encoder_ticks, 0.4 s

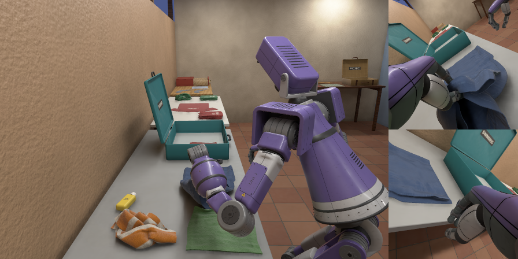R joints 11 51 -11 143 9 -69 49, 392 -232 74, 18 -1 -98, 98 -2 18, 12, tips 15 34 124, 21 60 125, 4 61 125, -12 61 122. L joints 29 43 0 129 69 -69 -20, 426 170 136, 16 -20 -97, -61 75 -25, 0, tips 21 -47 120, 21 -63 126, 3 -55 124, -13 -54 122. Torso joints 404. Base. Camera -294 1048 683, 63 -72 -28, -76 -65 -2
2172,2634,1923,3671,2153,1259,2604,12,15,34,124,21,60,125,4,61,125,-12,61,122,2378,2542,2044,3518,2831,1262,1817,0,21,-47,120,21,-63,126,3,-55,124,-13,-54,122,404,0,0,2048

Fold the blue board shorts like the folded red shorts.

2172,2633,1922,3672,2152,1258,2603,12,15,33,124,21,60,125,4,61,125,-12,61,122,2375,2545,2051,3521,2837,1262,1816,0,21,-77,101,19,-35,113,4,-45,119,-13,-54,122,404,0,0,2048
